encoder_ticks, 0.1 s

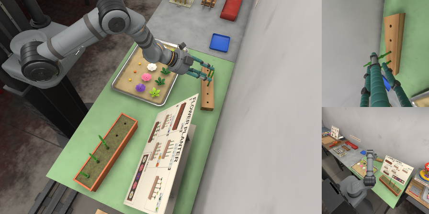R joints 31 -73 60 95 39 -43 58, 725 285 125, 80 34 -49, -20 -63 -75, 45. Torso joints 776. Base. Camera 715 -353 871, -15 45 -88, 93 37 3
2405,1212,2729,3128,2495,1557,2709,45,776,0,0,2048

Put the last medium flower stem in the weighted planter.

2377,1254,2765,3074,2479,1578,2699,45,776,0,0,2048
